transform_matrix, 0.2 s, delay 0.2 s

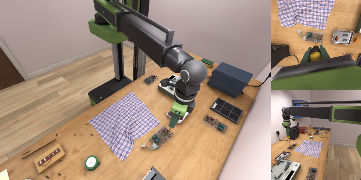R 315 838 163, 0 0 -100, -95 -31 0, 33. Camera 654 931 646, -51 -49 -70, -71 70 3
matrix: 0.308 -0.952 0.004 0.315 -0.952 -0.308 0.004 0.838 -0.003 -0.005 -1.000 0.163; gripper: 0.033

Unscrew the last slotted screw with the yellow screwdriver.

matrix: 0.960 -0.281 -0.002 0.317 -0.281 -0.960 -0.004 0.839 -0.001 0.004 -1.000 0.162; gripper: 0.023
